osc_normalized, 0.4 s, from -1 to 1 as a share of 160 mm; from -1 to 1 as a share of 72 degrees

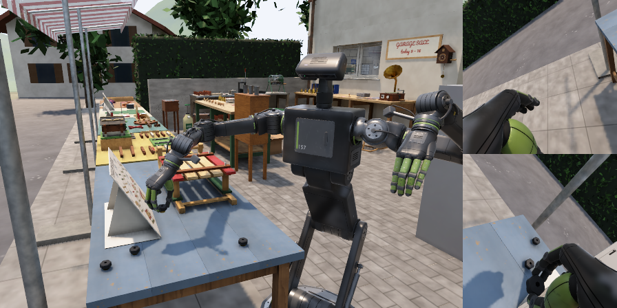R 634 -295 144, -1 -1 -100, 99 -12 0, 25, tips 15 25 124, 24 65 125, 6 65 125, -10 41 57, -21 41 52. L 384 385 310, 0 0 -100, -100 9 0, 96, tips 15 12 123, 21 -106 124, 4 -106 125, -13 -107 122, -28 -104 102. Base. Camera 1264 529 592, -75 -61 -25, -63 78 0

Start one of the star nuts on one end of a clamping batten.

[-0.280, -0.324, 0.352, -0.001, -0.002, -0.021, 0.80, 0.007, 0.032, -0.013, -0.003, -0.016, -0.006, 0.001, -0.016, -0.006, -0.003, 0.011, -0.009, -0.002, 0.006, -0.003, 0.000, 0.000, 0.000, 0.000, 0.000, 0.000, -1.00, 0.000, 0.000, 0.000, 0.000, 0.000, 0.000, 0.000, 0.000, 0.000, 0.000, 0.000, 0.000, 0.000, 0.000, 0.000, 0.000, 0.000, 0.000]
